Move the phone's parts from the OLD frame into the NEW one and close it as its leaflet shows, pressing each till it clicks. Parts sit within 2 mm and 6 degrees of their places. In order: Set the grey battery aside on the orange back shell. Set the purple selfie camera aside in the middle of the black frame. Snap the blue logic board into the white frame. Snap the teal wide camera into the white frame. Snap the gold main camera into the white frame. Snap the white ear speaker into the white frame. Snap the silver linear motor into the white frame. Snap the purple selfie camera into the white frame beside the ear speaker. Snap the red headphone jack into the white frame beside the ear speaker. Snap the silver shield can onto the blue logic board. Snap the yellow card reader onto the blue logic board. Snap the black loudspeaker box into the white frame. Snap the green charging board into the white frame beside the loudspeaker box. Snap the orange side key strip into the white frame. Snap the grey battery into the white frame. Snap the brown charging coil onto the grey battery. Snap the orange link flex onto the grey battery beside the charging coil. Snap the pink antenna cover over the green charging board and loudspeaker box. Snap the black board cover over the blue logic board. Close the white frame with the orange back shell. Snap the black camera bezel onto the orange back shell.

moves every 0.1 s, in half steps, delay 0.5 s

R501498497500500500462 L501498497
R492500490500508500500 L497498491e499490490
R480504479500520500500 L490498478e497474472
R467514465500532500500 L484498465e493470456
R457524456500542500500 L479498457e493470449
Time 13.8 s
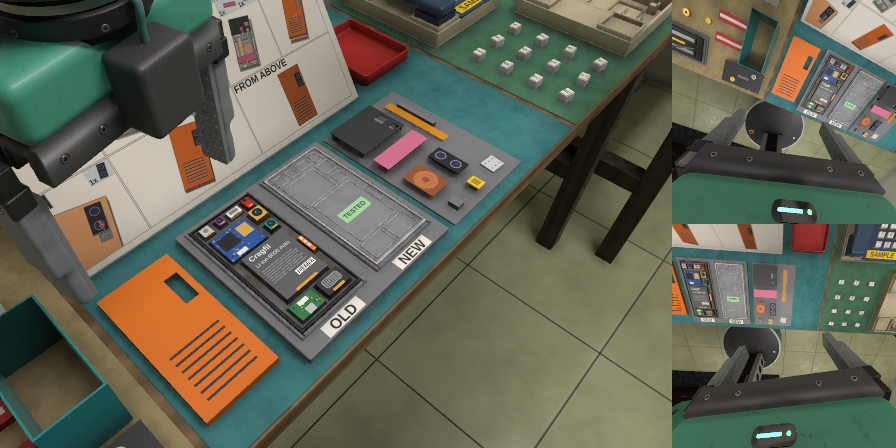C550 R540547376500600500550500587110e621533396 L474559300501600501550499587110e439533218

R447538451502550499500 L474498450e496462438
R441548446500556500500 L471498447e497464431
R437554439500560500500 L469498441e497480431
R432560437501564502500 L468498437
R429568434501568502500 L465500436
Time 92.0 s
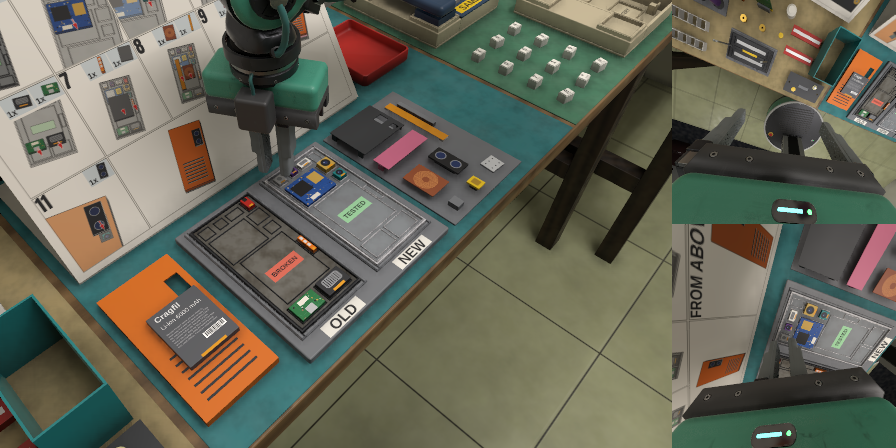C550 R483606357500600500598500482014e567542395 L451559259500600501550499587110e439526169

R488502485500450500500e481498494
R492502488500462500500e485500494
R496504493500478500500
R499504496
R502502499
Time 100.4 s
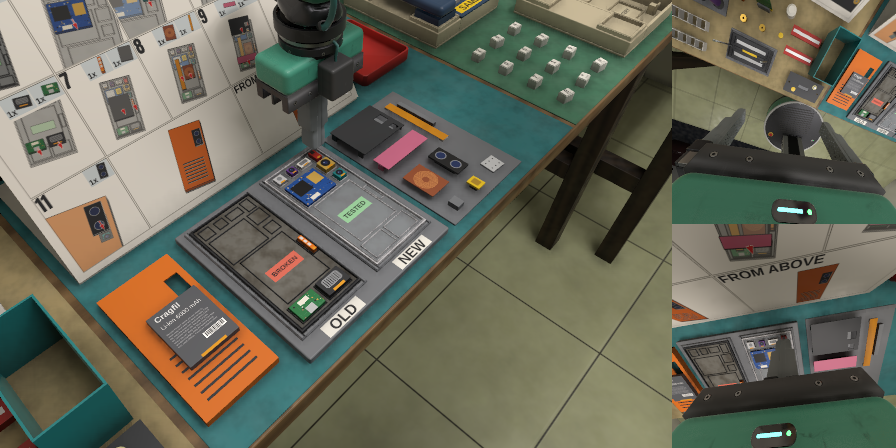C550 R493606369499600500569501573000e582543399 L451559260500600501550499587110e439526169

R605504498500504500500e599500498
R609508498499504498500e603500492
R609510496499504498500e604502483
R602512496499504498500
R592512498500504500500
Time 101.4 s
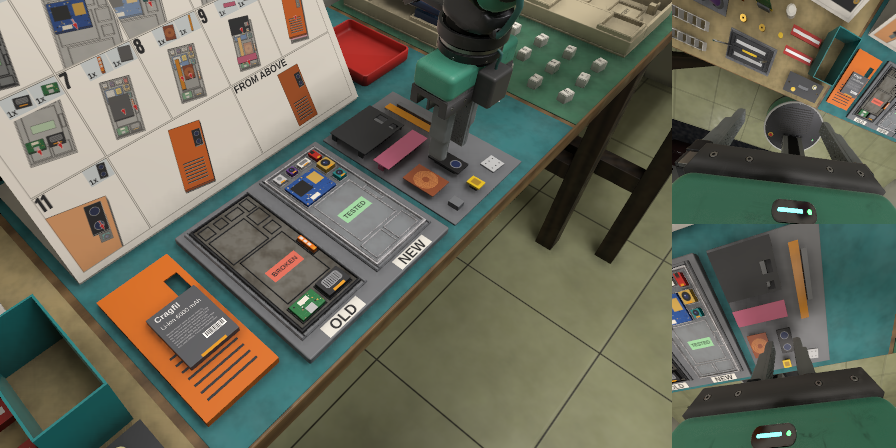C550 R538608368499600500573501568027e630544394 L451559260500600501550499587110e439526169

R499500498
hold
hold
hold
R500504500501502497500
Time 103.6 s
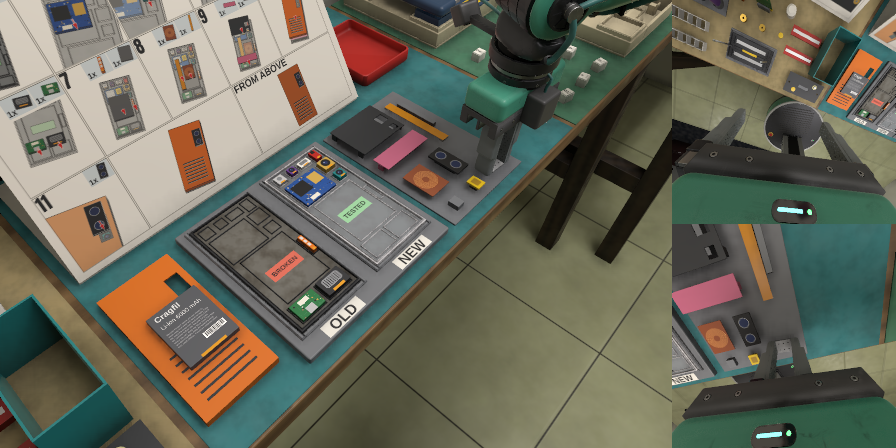C550 R547614369500600500575500566021e636544392 L451559260500600501550499587110e439526169

R499476498
R497470499
R478476493
R453486487
R428492482502498499500
R413494479502496499500e390496531
R400494473500496500500e376494526
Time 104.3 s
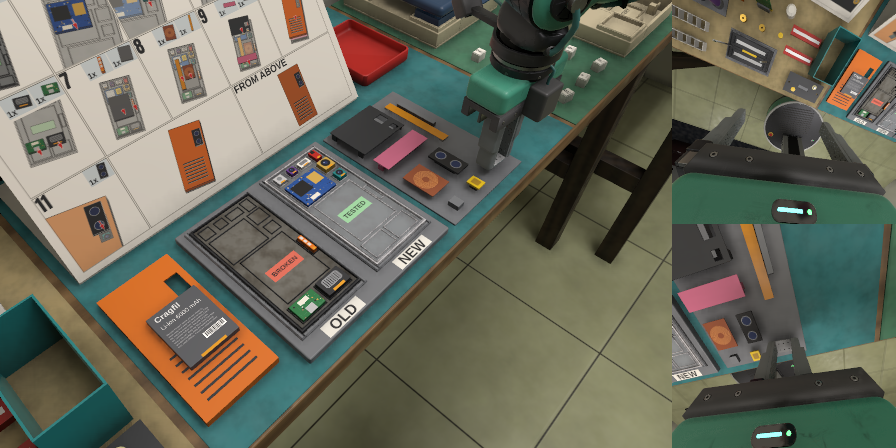C550 R547611369500600500575500566021e636544392 L451559260500600501550499587110e439526169

R391494472500496500500e369496518
R388494471500494500500e370498511
R389494473e375496501
R396496474501496502500
R405496476501496502500
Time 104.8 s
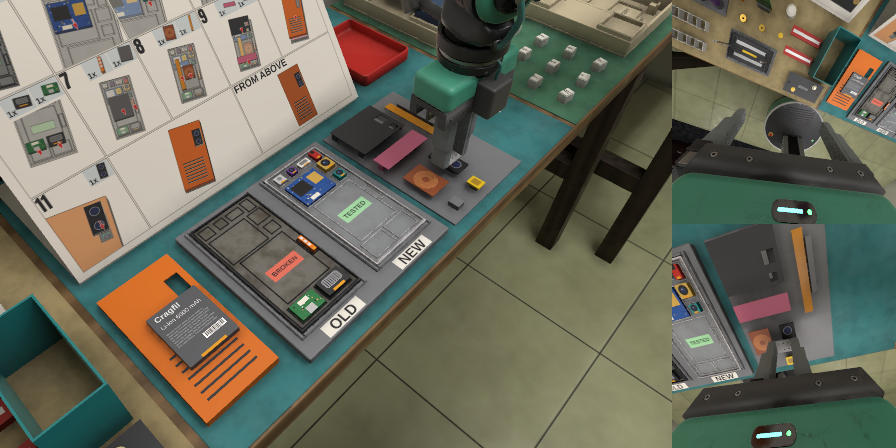C550 R530608365501600500574499568021e619544397 L451559260500600501550499587110e439526169

R423498480
R442500484501498502500
R470502491
R492504496
hold
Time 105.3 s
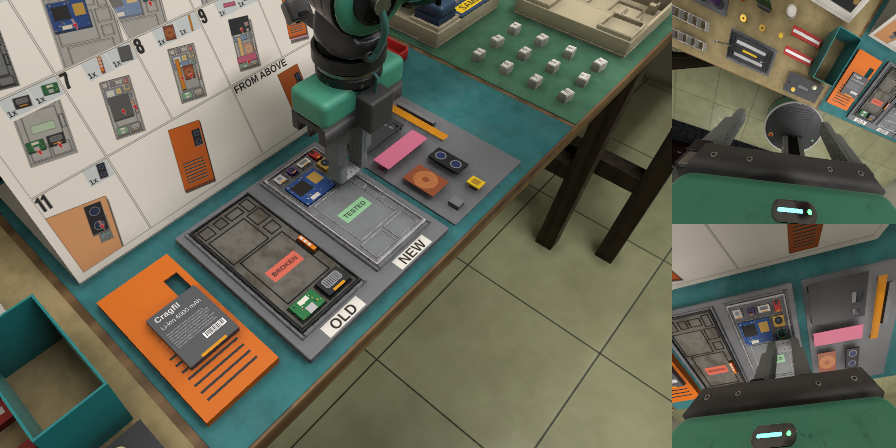C550 R501607358501600500571499571021e586543399 L451559260500600501550499587110e439526169

hold
hold
hold
hold
R502502499500498500500
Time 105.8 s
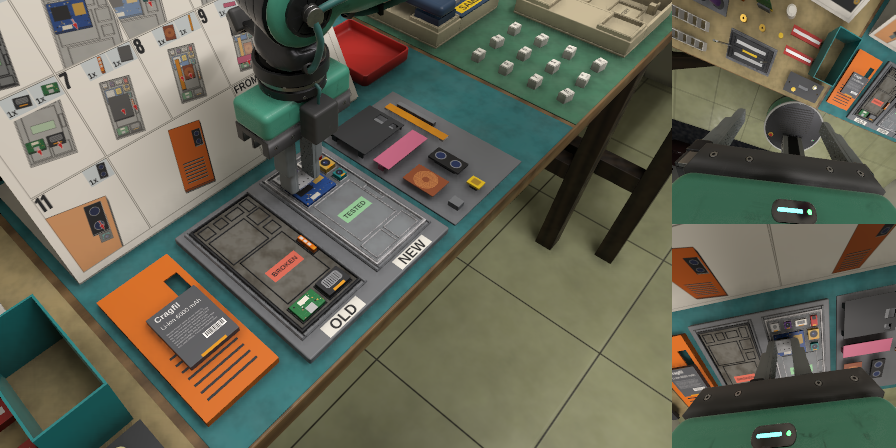C550 R490608355501600501570499572021e573544397 L451559260500600501550499587110e439526169

R501506497
R501508497500498500500
R502506499
R502504499
hold
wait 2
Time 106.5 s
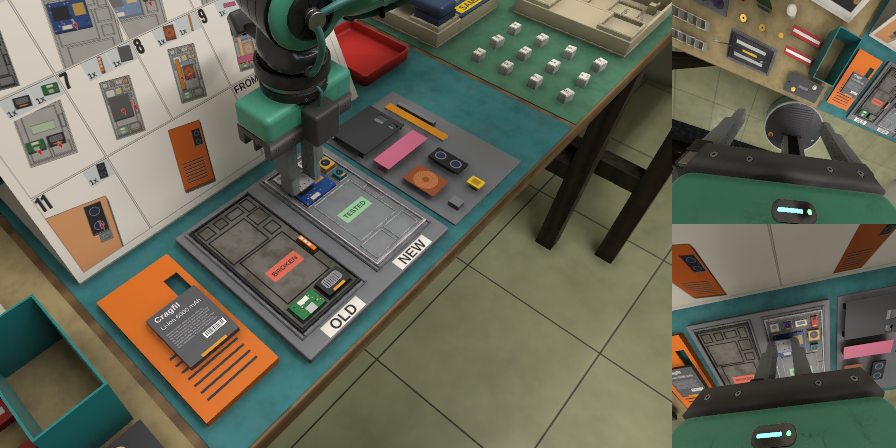C550 R490609355501600500569499572021e573544397 L451559259500600501550499587110e439526169

R502498499500500500504
hold
R502494499
R502488499
R501486497
hold
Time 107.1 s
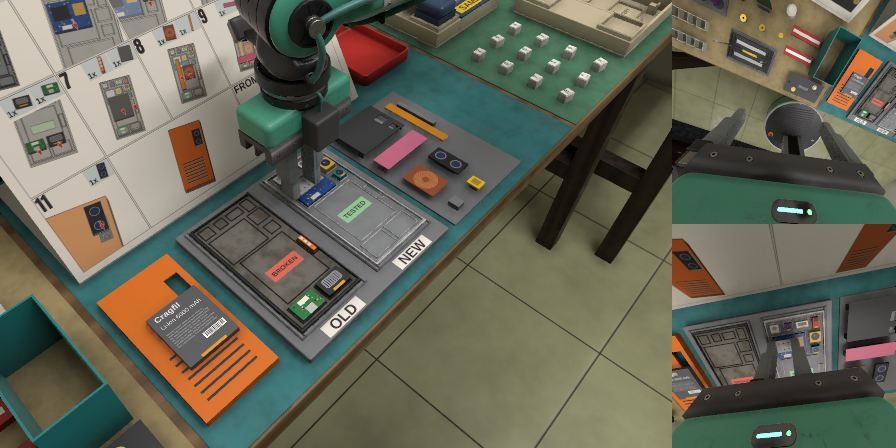C550 R490610355501600500569499573021e573545397 L451559260500600501550499587110e439526169

hold
R500498500
hold
R502498499500500500475
hold
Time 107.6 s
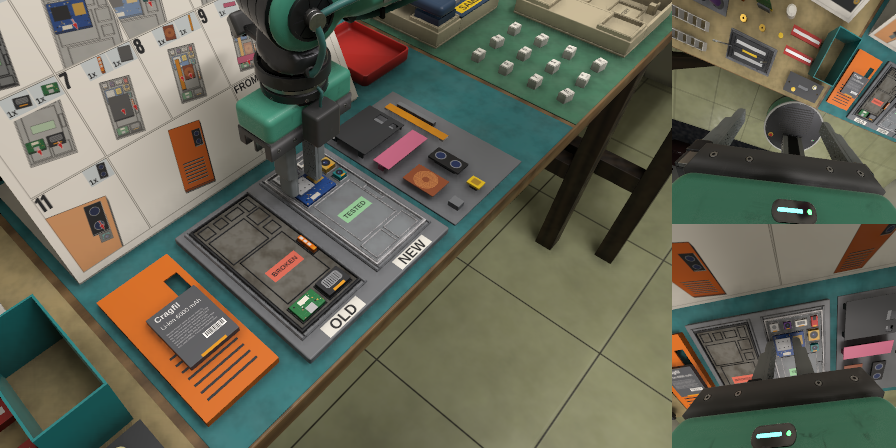C550 R490608355501600500569499573025e573544397 L451559260500600501550499587110e439526169

hold
hold
R502500499
R502506499498500501500
R500508500
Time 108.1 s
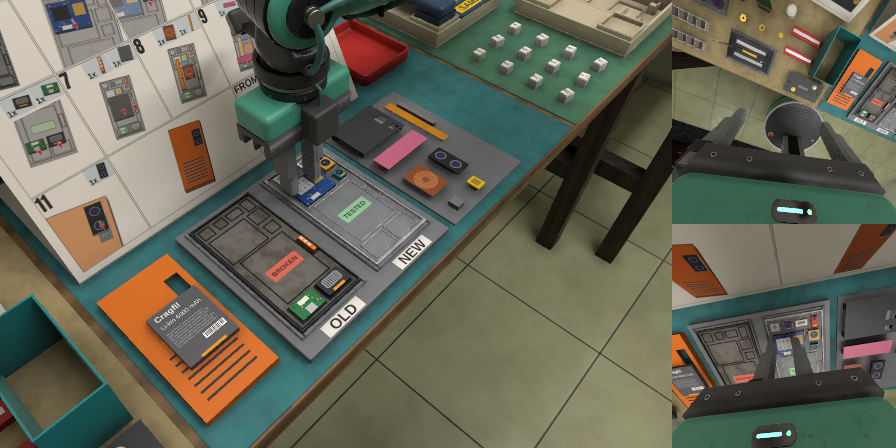C550 R490608355501600500569499573002e573544397 L451559260500600501550499587110e439526169

R500508500
R501506497501500502500
hold
R502500499
R502492499
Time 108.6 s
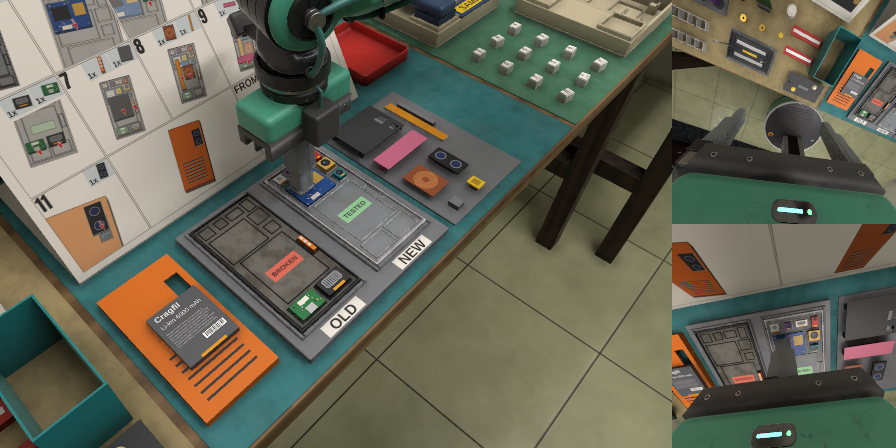C550 R490610355501600499569500573000e573545397 L451559260500600501550499587110e439526169

R502482499
R502474499
R501476497
hold
hold
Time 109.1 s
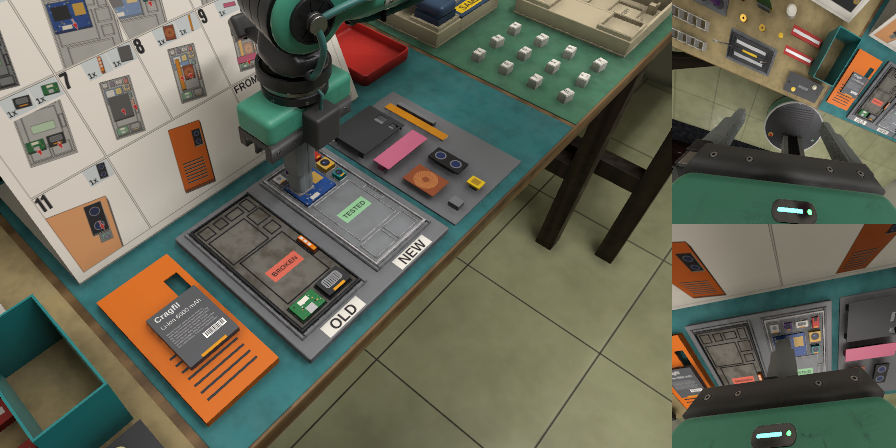C550 R490609355500600500569500573000e573545397 L451559260500600501550499587110e439526169

hold
R502498499
R504498501500504500521
R519496500500516500500e511494502 Le499502504
R537496502500530500500e530492507
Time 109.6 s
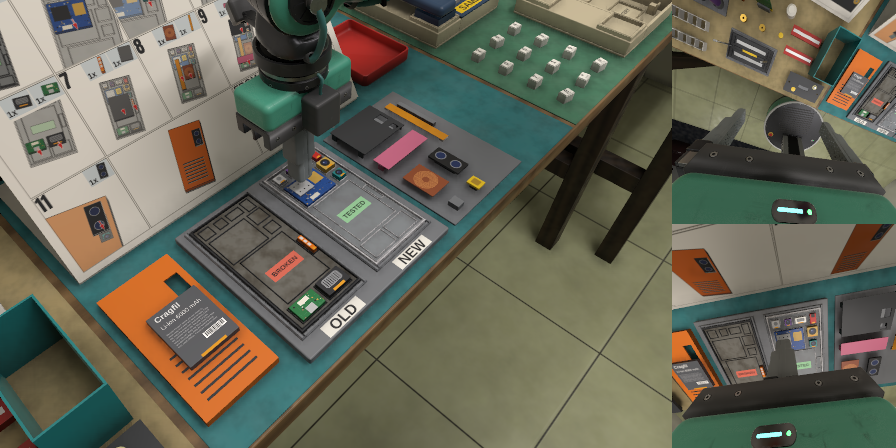C550 R490606355500600500569500573000e573543397 L451559260500600501550499587110e439526169

R552496503500544500500
R565498503500556500500
R573498504500566500500
R580500506499572498500
R587502506499574498500
R589504505502576499500
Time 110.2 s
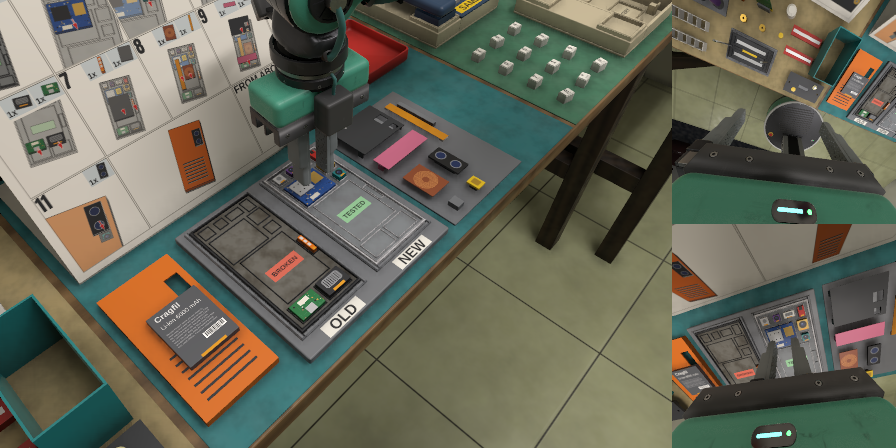C550 R497605356500600500582500557021e580542398 L451559259500600501550499587110e439526169

R587504506502576499500e583500497
R584506505499574498500e582498493
R577506503499570498500
R569506504500562500500
R556506504500550500500
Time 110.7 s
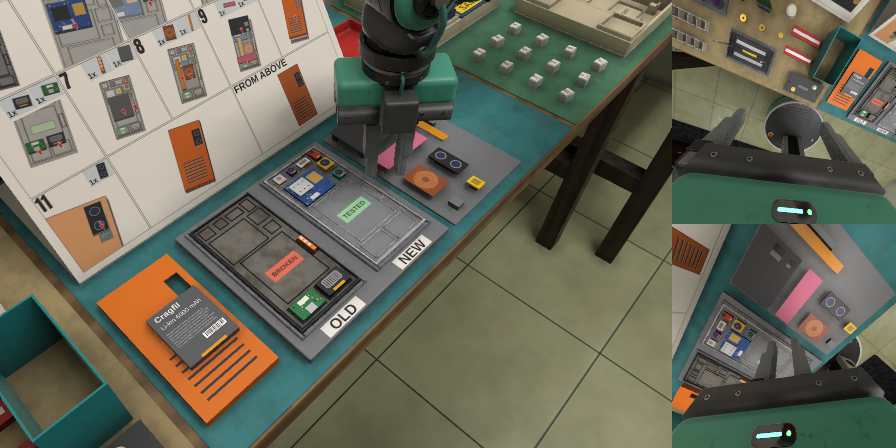C550 R518606357500600500600500494021e601544400 L451559260500600501550499587110e439526169

R543506502499538498500
R523506500499522498500
R508506499
hold
hold
